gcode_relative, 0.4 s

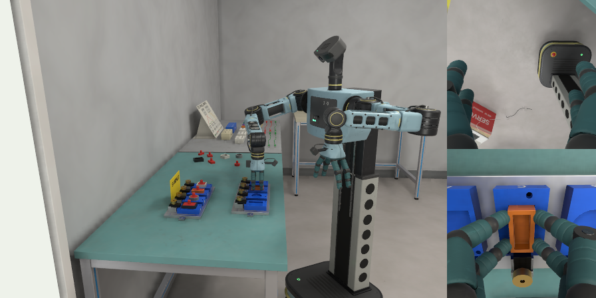R 456 -9 47, 0 1 -100, 50 87 1, 22, tips 18 -19 130, 19 19 130, -19 19 131, -19 -19 130. L 373 400 199, 0 0 -100, 0 -100 0, 112, tips 19 66 131, 19 -66 131, -19 -66 131, -19 66 131. Base. Camera 1151 1347 621, -35 -90 -25, -93 37 -3

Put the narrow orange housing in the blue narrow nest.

T1 G91 G1 X0.0 Y0.0 Z0.0 A0.0 B0.0 C0.0 S20.6
T1 M100 (thumb) 0.0 -16.1 5.4
T1 M100 (index) 0.0 29.4 13.2
T1 M100 (middle) 0.0 28.0 12.1
T1 M100 (ring) 0.0 -26.2 12.1
